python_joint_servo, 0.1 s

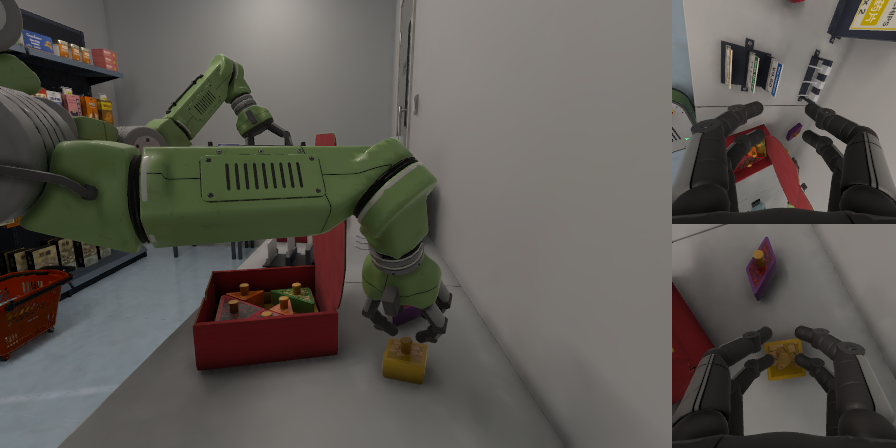R joints -8 24 44 22 50 -80 60, 699 4 833, 32 48 -82, 83 -56 -1, 24, tips 18 -20 147, 18 20 146, -18 20 146, -18 -20 146. L joints 48 20 45 67 100 -156 -143, 524 505 1028, 50 -19 -85, 87 3 50, 46, tips 18 31 146, 18 -31 146, -18 -31 146, -18 31 146. Torso joints 670. Base. Camera 518 -447 1083, 16 96 -23, 99 -16 1
right.servo_j([-0.148, 0.418, 0.775, 0.385, 0.879, -1.397, 1.047])
right.gripper.move(0.024)
right.move_thumb(0.018, -0.020, 0.147)
right.move_index(0.018, 0.020, 0.146)
right.move_middle(-0.018, 0.020, 0.146)
right.move_ring(-0.018, -0.020, 0.146)
left.servo_j([0.839, 0.353, 0.791, 1.176, 1.751, -2.724, -2.489])
left.gripper.move(0.046)
left.move_thumb(0.018, 0.031, 0.146)
left.move_index(0.018, -0.031, 0.146)
left.move_middle(-0.018, -0.031, 0.146)
left.move_ring(-0.018, 0.031, 0.146)
torso.move(0.670)
base.move(0.000, 0.000, 0.000)

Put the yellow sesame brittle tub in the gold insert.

right.servo_j([-0.150, 0.432, 0.730, 0.380, 0.871, -1.355, 1.014])
right.move_thumb(0.018, -0.020, 0.146)
left.servo_j([0.839, 0.352, 0.792, 1.176, 1.752, -2.724, -2.489])
left.move_index(0.018, -0.031, 0.147)
left.move_middle(-0.018, -0.031, 0.147)
left.move_ring(-0.018, 0.031, 0.147)
